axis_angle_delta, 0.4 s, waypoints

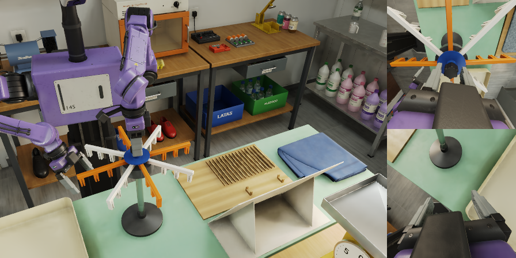R 391 -61 130, 35 44 -83, 78 -62 -1, 94. L 524 115 349, 0 0 -100, 100 -10 0, 46. Base. Camera 1311 -13 1006, -74 29 -60, 34 94 3

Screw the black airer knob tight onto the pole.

right position: 0.0 0.1 0.0; rotation: 0.06 -0.01 -1.00 0.2
left position: 0.0 0.0 0.0; rotation: 0.04 0.01 1.00 2.4; gripper: 0.0
base: 0.0 0.0 0.1
